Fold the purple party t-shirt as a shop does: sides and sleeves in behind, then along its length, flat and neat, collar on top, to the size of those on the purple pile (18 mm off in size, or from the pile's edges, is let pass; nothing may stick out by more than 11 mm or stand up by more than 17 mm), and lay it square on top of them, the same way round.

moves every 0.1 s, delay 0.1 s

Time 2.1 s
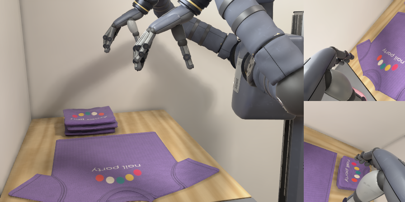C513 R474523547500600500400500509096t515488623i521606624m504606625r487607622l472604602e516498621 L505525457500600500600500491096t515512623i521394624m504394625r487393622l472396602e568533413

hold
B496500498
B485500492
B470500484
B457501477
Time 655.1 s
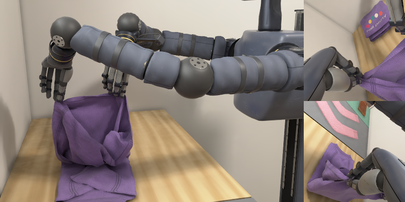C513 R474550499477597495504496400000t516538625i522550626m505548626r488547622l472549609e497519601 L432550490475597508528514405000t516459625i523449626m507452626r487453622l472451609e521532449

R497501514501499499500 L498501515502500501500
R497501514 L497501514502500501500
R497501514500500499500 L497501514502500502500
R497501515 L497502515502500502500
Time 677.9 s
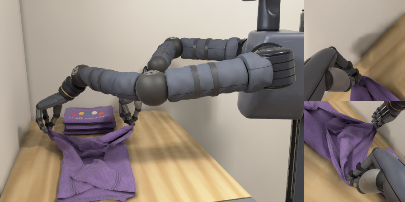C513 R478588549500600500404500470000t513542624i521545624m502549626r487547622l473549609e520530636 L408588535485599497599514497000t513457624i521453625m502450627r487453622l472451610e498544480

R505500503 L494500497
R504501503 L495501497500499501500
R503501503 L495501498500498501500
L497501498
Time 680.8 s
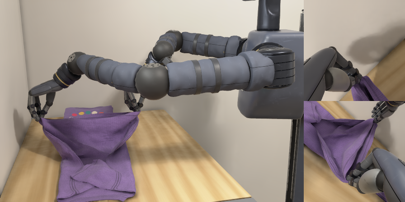C513 R483575546500600500404500470000t513542624i521545624m502549626r487547622l473549609e519523634 L405575527480598496598520500000t513457624i521453625m502450627r487453622l472451610e498538474

R502489491 L503488492
R502489491 L502489491
R503489491 L502490491
R502489491 L502491490
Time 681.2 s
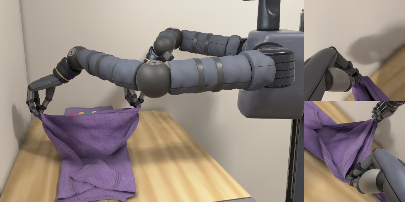C513 R484570542500600500404500470000t513542624i521545624m502549626r487547622l473549609e518520630 L406569523479598496598521500000t513457624i521453625m502450627r487453622l472451610e499536470

R502491491 L502491491
R502493492 L502492493
R501494495 L501495494
R501496497 L501497496
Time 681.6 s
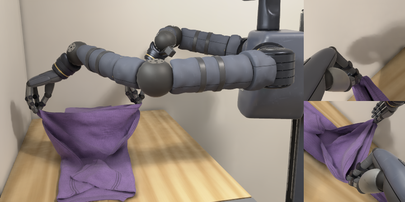C513 R485566538500600500404500471000t513542624i521545624m502549626r487547622l473549609e517518626 L407566519480598496598520500000t513457624i521453625m502450627r487453622l472451610e500534467

R501498498
hold
L500499501
hold
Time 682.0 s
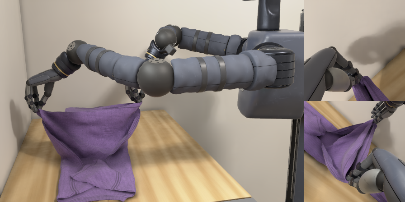C513 R485565537500600500404500470000t513542624i521545624m502549626r487547622l473549609e517517625 L407565518480598496598520500000t513457624i521453625m502450627r487453622l472451610e500534466

hold
L500500500
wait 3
R500499501
R499498502 L500499501
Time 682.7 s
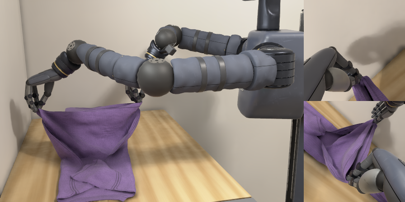C513 R485565537500600500404500470000t513542624i521545624m502549626r487547622l473549609e517517626 L407565518480598496598520500000t513457624i521453625m502450627r487453622l472451610e500534466

R499497503 L500498502
R500497504 L500498503
R500496506 L500498503
R499495506 L499497503
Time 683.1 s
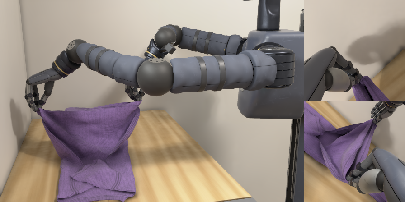C513 R485564538500600500404500470000t513542624i521545624m502549626r487547622l473549609e518517627 L407565519480598496598520500000t513457624i521453625m502450627r487453622l472451610e500534467

R499495505 L499497503
R499496504 L500498503
R500497503 L500499502
R500498502
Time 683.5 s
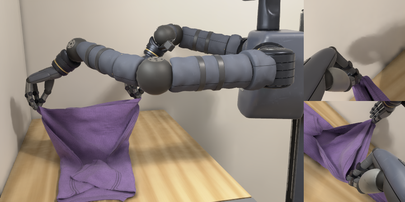C513 R484562540500600500404500470000t513542624i521545624m502549626r487547622l473549609e518516629 L407564521480598496598520500000t513457624i521453625m502450627r487453622l472451610e500533468

hold
hold
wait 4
R500501502 L500501502
R500503503 L500503504
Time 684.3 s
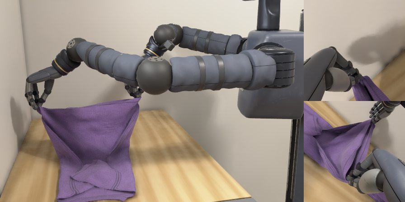C513 R484562541500600500404500470000t513542624i521545624m502549626r487547622l473549609e519516629 L406564521480598496598520500000t513457624i521453625m502450627r487453622l472451610e500533468

R500506505 L499506506
R499509507 L498509507
R498511508e503502508 L498510508
R499512509e503502507 L498511508
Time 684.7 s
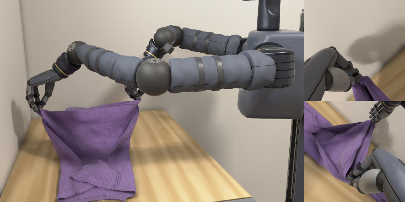C513 R484565543500600500404500471000t513542624i521545624m502549626r487547622l473549609e519518631 L406567523480598496598520500000t513457624i521453625m502450627r487453622l472451610e499535470

R499512509e502506506 L499512509500499501500
R499513508 L499512509
R499513507501499500500 L498512508
R499513507 L498512507
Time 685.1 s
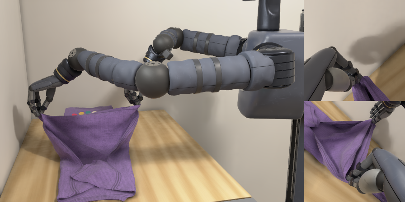C513 R483570547500600500405500470000t513542624i521545624m502549626r487547622l473549609e520520634 L405572527479598495598521501000t513457624i521453625m502450627r487453622l472451610e498537474

R498513507500500500500 L499513507
R499513507 L499513506
R499513507 L499513506
R499514507 L499512506
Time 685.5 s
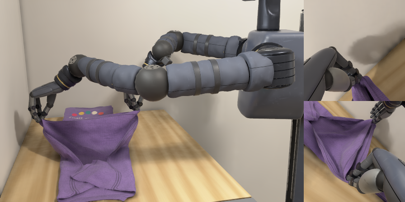C513 R482576550500600500405500470000t513542624i521545624m502549626r487547622l473549609e521523637 L404578530479598495598521501000t513457624i521453625m502450627r487453622l472451610e498540477

R499514506 L499512505
R499514505 L499513505e499502506
R499514504 L500514505
R499514504 L500512504
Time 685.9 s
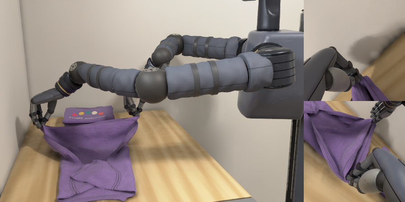C513 R482582552500600500405500470000t513542624i521545624m502549626r487547622l473549609e522527639 L404583532479598495598521501000t513457624i521453625m502450627r487453622l472451610e498542479

R500514504 L499513503
R500514504 L499513503
R500513503e501504502 L500512503
R500511502 L500510502
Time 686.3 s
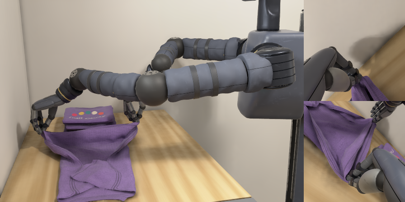C513 R482588554500600500405500470000t513542624i521545624m502549626r487547622l473549609e522531641 L404589534479598496598521501000t513457624i521453625m502450627r487453622l472451610e498544481

R500507501 L500508501
R500505500 L500505501
R500503500
L500500500
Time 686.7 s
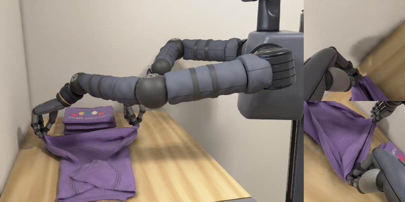C513 R481591554500600500405500470000t513542624i521545624m502549626r487547622l473549609e522532641 L404592534479598496598521501000t513456624i521453625m502450627r487453622l472451610e498546482

hold
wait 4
R498499500 L501499501500500499500
R497499501501499501500 L502499502500500498500
R495498501502498501500 L503498503500500497500
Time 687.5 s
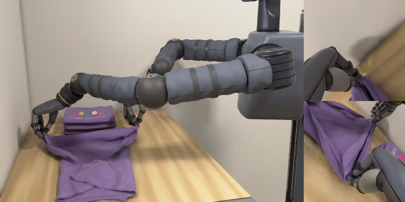C513 R481591554500600500405500470000t513542624i521545624m502549626r487547622l473549609e522533641 L404592534480598496598520501000t513456624i521453625m502450627r487453622l472451610e498546482

R493497502502498500500 L503498503500501497500
R491497502502498500500 L504497504501501496500
R490497502503497501500 L504498505501500496500
R490496502503497501500 L505498505501499496500
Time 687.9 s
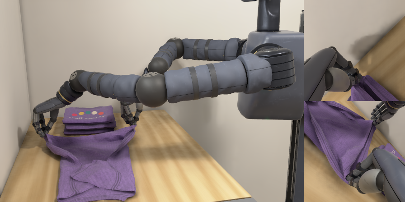C513 R478590555499600503406501467000t513542624i521545624m502549626r487547622l473549609e522531640 L405591536484599496599516500000t513456624i521453625m502450627r487453622l472451610e498545484

R490496501503497501500 L505498505501499496500
R489495501503497501500 L504497504501499496500
R490495501503497500500 L504498504501498496500
R490496501502498500500 L503498503501498497500
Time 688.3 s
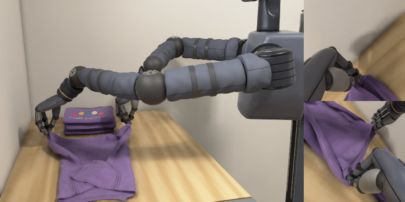C513 R474589556498600508407501463000t513542624i521545624m502549626r487547622l473549609e521530639 L407590538490599498599510502000t513456624i521452625m502450627r487453622l472451610e498544486

R490497500502498500500 L503498503500499498500
R489497500502498501500e498495496 L503499502500500498500
R489497500502498501500e497494493 L503499502500500498500
R489498500502498500500 L503499502
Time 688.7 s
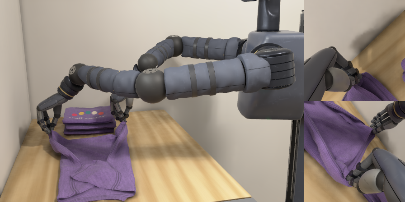C513 R469587556497599511408502460000t513542624i521545624m502549626r487547622l473549609e520528637 L409590539494600498600506503000t513456624i521452625m502450627r487453622l472451610e498543488

R490498499502498500500 L502499502500500499500
R490498499502498501500 L501499501
R492499499502498501500 L501499500501500499500
R494499499 L501500500
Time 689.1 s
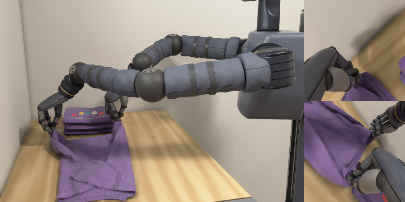C513 R464586556496599514410503457000t512542624i521545624m502549626r487547622l473549609e519527634 L410589540496600498600504503000t513456624i521452625m502450627r487453622l472451610e497543488

R496499499501499500500 L501500500500500499500
hold
hold
hold
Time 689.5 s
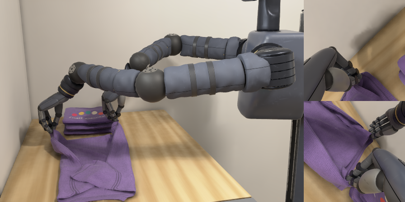C513 R462586556496599515410503456000t512542624i521545624m502549626r487547622l473549609e519527633 L410589540497600499600503503000t513456624i521452625m502450627r487453622l472451610e497543488

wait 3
R498500500
R496500499500499499500
R494500498501498499500
R491500498501498500500
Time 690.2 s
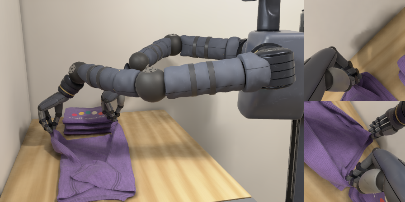C513 R462586556496599515411504455000t512542624i521545624m502549626r487547622l473549609e518527632 L410589540497600499600503503000t513456624i521452625m502450627r487453622l472451610e497543488

R490501498501498500500
R489501498501497500500
R489502498501497500500
R489502498501497500500
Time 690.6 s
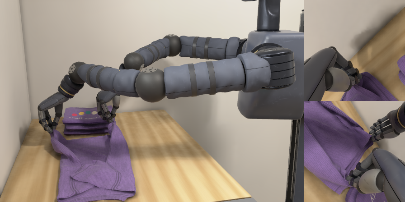C513 R457586555496598517412505452000t512542624i521545624m502549626r487547622l473549609e517528630 L410589540497600499600503503000t513456624i521452625m502450627r487453622l472451610e497543488

R489502498501497500500
R489503498502497499500
R490504498502497499500
R490505497502497499500
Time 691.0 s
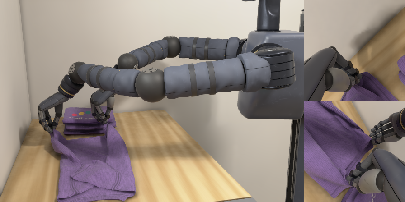C513 R452588554496598519415507449000t512542624i521545624m502549626r487547622l473549609e516529627 L410589540497600499600503503000t513456624i521452625m502450627r487453622l472451610e497543488

R490507498
R491508498501497499500e497503491
R491508498502497499500e498501491
R492508498502497500500
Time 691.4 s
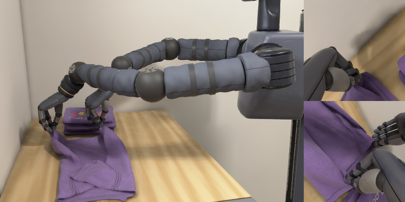C513 R448590553497598521417509445000t512542624i521545624m502549626r487547622l473549609e515530622 L410589540497600499600503503000t513456624i521452625m502450627r487453622l472451610e497543488

R493509497501498499500
R493509498501498499500
R494508499501498499500
R495507499501499499500
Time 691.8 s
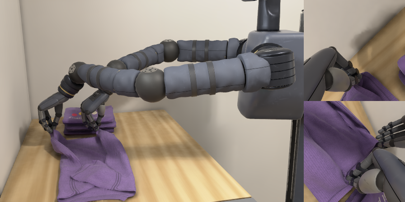C513 R445594552498597523419512443000t512542624i521545624m502549626r487547622l473549609e514532618 L410589540497600499600503503000t513456624i521452625m502450627r487453622l472451610e497543488

R497506499
R499504499501499500500
R499502500
hold
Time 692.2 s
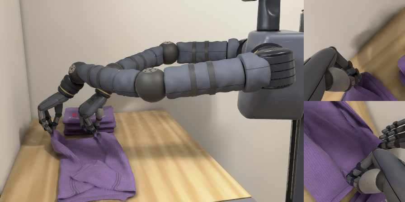C513 R443597552499597524420513442000t512542624i521545624m502549626r487547622l473549609e513534616 L410589540497600499600503503000t513456624i521452625m502450627r487453622l472451610e497543488

hold
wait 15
R499501500
R498503500
R497503499
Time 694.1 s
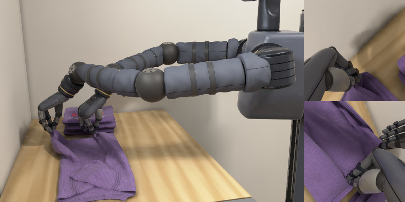C513 R443597552498597524420513441000t512542624i521545624m502549626r487547622l473549609e513534616 L410589540497600499600503503000t513456624i521452625m502450627r487453622l472451610e497543488

R497503499
hold
hold
hold
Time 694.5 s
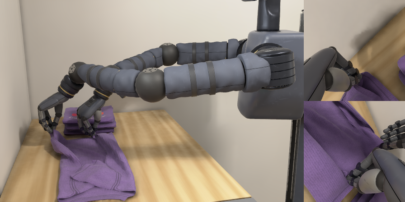C513 R442598551498597524420513441000t512542624i521545624m502549626r487547622l473549609e513535615 L410589540497600499600503503000t513456624i521452625m502450627r487453622l472451610e497543488

hold
R499500500t506529486i498488494m503492495r500501500l499501500
R497500499t504513494i499499499m502500498r500508500l498508501
R496499498t503493499i501512501m501511499r500514500l499512501
R496498498t503486500i501515501m501513499r500515500l500514500
R498497498t503483501i500517500m501513499l501508499
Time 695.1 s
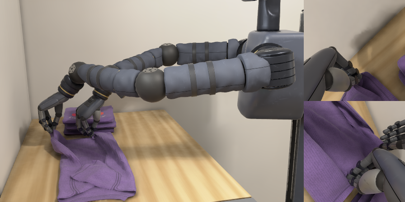C513 R441598551498597524420513441000t512543623i521550625m503554625r487555622l471556610e513536613 L410589540497600499600503503000t513456624i521452625m502450627r487453622l472451610e497543488

R499496499t501489501m501506500l501506499
R499494499t500497501i499504500
R499493499i500500501
R499493499t500506499i500499500r501497500l500498500
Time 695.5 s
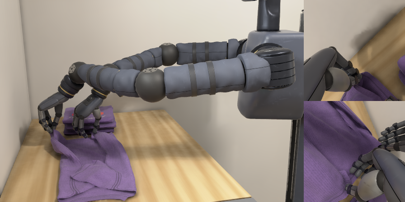C513 R440597550498597524420513441024t515527624i521566625m504566625r487565622l472566609e513535612 L410589540497600499600503503000t513456624i521452625m502450627r487453622l472451610e497543488

R500493499t500501500i500499500r501501500l500501500
R500493499r500501500
R500493499
R500493499
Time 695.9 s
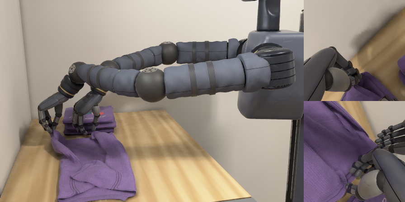C513 R440594550498597524420513441021t515530624i521565625m504565625r488565622l472567609e513534612 L410589540497600499600503503000t513456624i521452625m502450627r487453622l472451610e497543488

R501493499
R501493499
R501493499
R501494499
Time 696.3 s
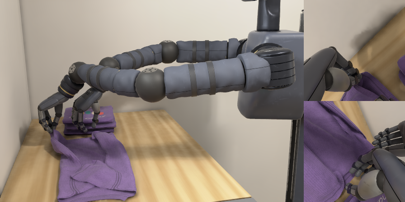C513 R440591549498597524420513441021t515529624i521565625m504565625r487565622l472568609e513532612 L410589540497600499600503503000t513456624i521452625m502450627r487453622l472451610e497543488

R501495499
hold
R500498500
hold
